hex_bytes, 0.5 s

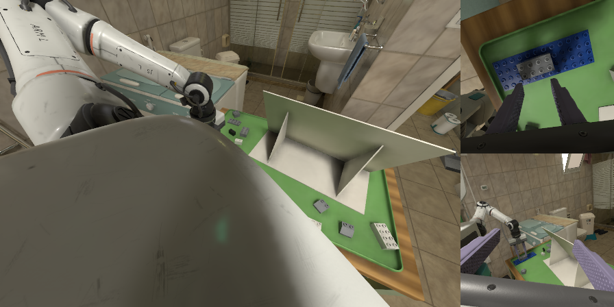R 419 50 -65, -54 7 84, 80 34 49, 128. L -72 439 350, 1 100 1, 60 -1 80, 48. Base. Head 59 50. Camera 499, 0 77 64, 100 0 0

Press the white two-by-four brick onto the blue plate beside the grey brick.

8008008008008008000005318147C48267C7CA2A0D800800800800800
